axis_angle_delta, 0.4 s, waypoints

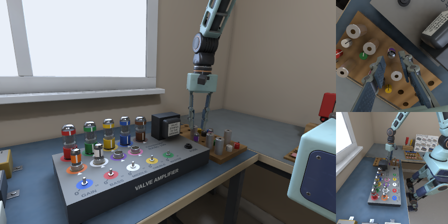R 471 -91 104, 0 1 -100, 54 84 0, 32. Base. Camera 51 382 297, 76 -60 -24, -61 -79 5

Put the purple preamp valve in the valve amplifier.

position: -0.1 -0.1 -4.3
base: 0.0 0.0 0.0
